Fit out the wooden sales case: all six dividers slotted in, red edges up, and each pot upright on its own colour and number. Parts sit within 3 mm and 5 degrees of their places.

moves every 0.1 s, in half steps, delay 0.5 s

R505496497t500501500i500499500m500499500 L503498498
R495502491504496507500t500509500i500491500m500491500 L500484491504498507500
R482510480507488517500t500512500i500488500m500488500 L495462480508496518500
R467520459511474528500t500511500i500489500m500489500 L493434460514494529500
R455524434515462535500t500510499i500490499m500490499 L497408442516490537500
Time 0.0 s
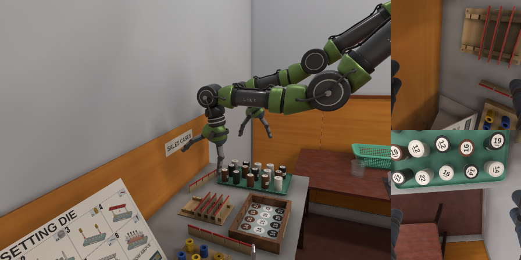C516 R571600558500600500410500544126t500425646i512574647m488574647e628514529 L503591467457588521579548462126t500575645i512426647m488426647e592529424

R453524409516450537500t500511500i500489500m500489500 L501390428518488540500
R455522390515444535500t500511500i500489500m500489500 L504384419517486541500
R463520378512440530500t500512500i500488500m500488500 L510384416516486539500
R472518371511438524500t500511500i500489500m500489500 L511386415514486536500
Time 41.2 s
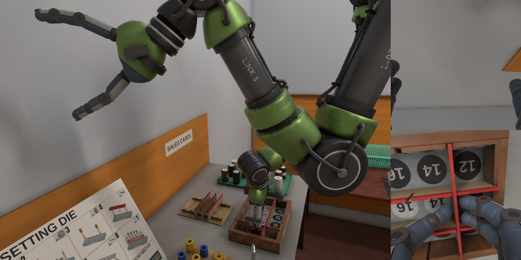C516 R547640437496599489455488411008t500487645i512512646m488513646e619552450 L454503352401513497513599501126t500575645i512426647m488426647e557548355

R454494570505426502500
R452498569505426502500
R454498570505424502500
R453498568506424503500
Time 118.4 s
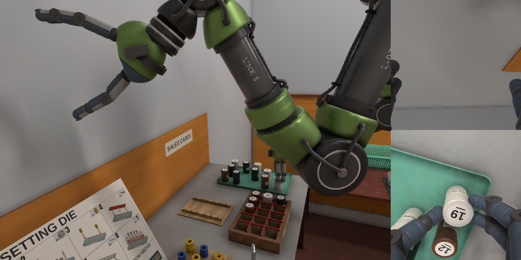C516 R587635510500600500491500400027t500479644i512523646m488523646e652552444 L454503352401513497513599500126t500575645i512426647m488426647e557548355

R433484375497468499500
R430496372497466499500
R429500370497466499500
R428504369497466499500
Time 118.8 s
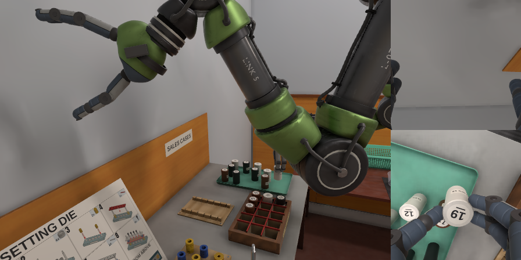C516 R583619505500600500496500400027t500479644i512523646m488523646e657551444 L454503352401513497513599500126t500575645i512426647m488426647e557548355

R435510378497470499500
R443518396497474502500
R460520426497482502500
R478516457
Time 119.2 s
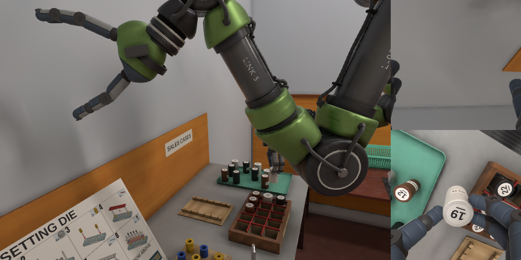C516 R573616486501600500514500401027t500479644i512523646m488523646e658551451 L454503352401513497513599500126t500575645i512426647m488426647e557548355

hold
R499502494
hold
hold
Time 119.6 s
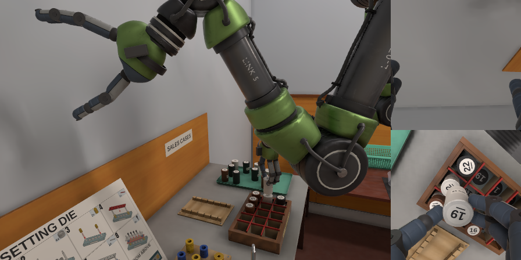C516 R562618467501600500530500405027t500479644i512523646m488523646e652552456 L454503352401513497513599500126t500575645i512426647m488426647e557548355

R501528502497498499500
R501558502
R501582502
R503584501
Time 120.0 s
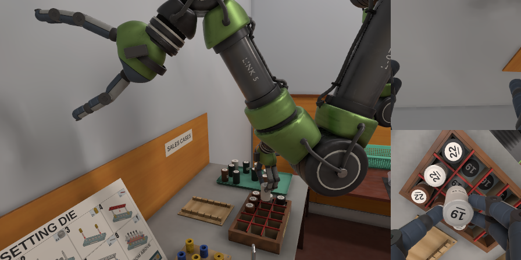C516 R560619463500600499533499405027t500479644i512523646m488523646e651553456 L454503352401513497513599500126t500575645i512426647m488426647e557548355

R503568501t500513496i500487496m500488496
R503548501t500510497i500490497m500491497
R502528499t500504499i500497499m500497499
R502514499t500499500i500501500m500501500
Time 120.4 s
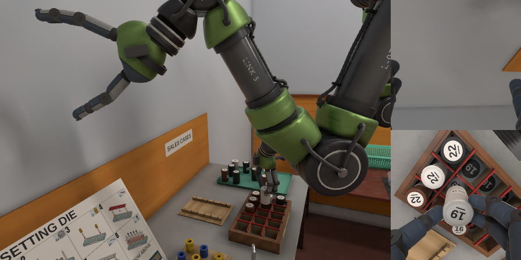C516 R560626463501600498533498406027t500479644i512523646m488523646e650553456 L454503352401513497513599500126t500575645i512426647m488426647e557548355

Rt500498500i500502500m500502500
Rt500497500i500503500m500503500
Ri500503500m500503500
Rt500498500
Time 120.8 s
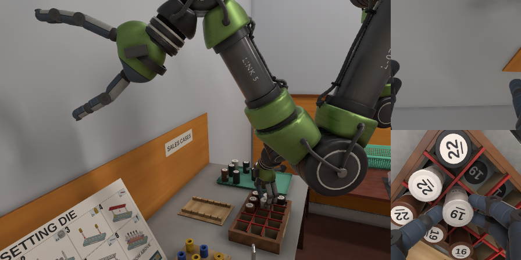C516 R560636463501600498533497406028t500478645i512523646m488523646e647553456 L454503352401513497513599500126t500575645i512426647m488426647e557548355

Rt500497500
hold
R503484501t500497500
R503458501
R498438522i500501500
R490432559m500501500
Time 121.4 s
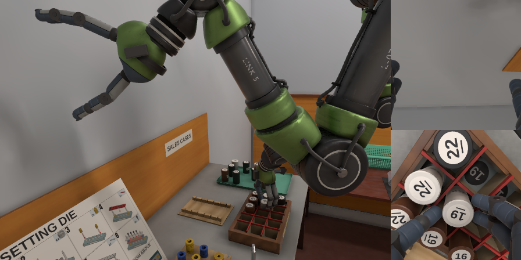C516 R560637463501600498533498406037t500473645i512527646m488527646e647553456 L454503352401513497513599500126t500575645i512426647m488426647e557548355

R480446599
R471466627
R468484642503500501500
R468494647
R468498650
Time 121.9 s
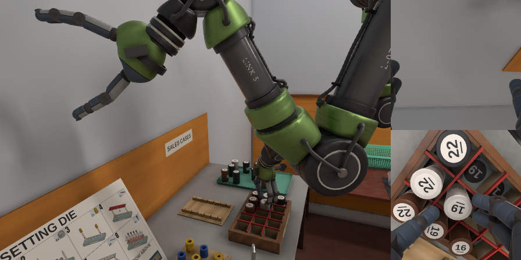C516 R560631465501600498534497406039t500471645i512528646m488527646e649553456 L454503352401513497513599500126t500575645i512426647m488426647e557548355

R469500649
R470500650
R468498650503500501500
R468498650
